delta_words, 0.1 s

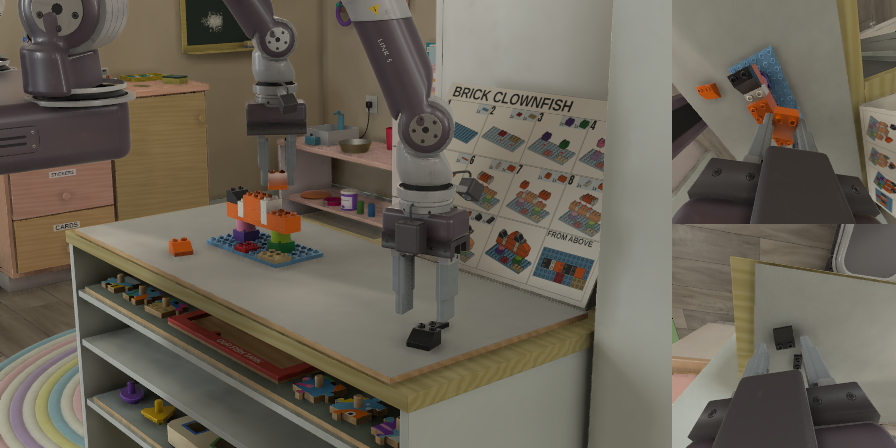R 104 413 1182, 0 100 0, -83 0 56, 46. L -98 344 1626, 0 100 1, 100 0 9, 31. Base. Camera 472, 0 25 97, 100 1 0

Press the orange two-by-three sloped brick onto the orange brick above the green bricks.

R right 0 L right 7 near 31 ccw 19 close 30 B500500500
